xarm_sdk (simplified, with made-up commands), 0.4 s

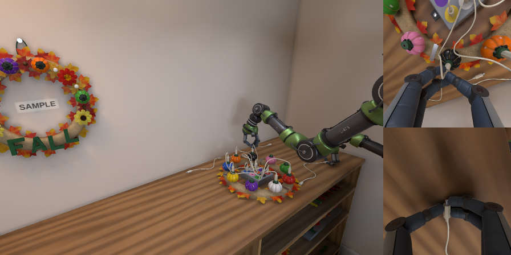R 417 -236 -1, 3 -1 -100, -91 42 -4, 7, tips 0 -14 128, 12 10 130, -12 11 130. L 682 165 127, -3 -20 -98, 66 74 -17, 0, tips 0 4 143, 12 -10 147, -12 1 143. Base. Camera -89 1071 630, 81 -50 -31, -53 -85 -3
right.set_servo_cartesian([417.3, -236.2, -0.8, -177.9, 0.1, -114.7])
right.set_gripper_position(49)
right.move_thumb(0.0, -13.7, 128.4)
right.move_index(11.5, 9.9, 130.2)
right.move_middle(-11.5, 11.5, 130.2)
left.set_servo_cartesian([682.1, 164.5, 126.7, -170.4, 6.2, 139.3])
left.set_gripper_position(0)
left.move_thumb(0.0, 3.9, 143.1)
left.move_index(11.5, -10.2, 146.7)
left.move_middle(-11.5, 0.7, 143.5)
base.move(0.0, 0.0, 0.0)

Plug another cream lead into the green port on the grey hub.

right.set_servo_cartesian([417.2, -236.1, -4.4, -178.1, 0.0, -114.7])
right.set_gripper_position(0)
right.move_thumb(0.0, -3.7, 122.4)
right.move_index(11.5, 2.9, 126.2)
right.move_middle(-11.5, 3.5, 126.2)
left.set_servo_cartesian([681.5, 164.8, 130.1, -170.5, 6.2, 139.3])
left.move_thumb(0.0, -17.3, 130.3)
left.move_index(11.5, 12.8, 135.9)
left.move_middle(-11.5, 12.7, 136.5)
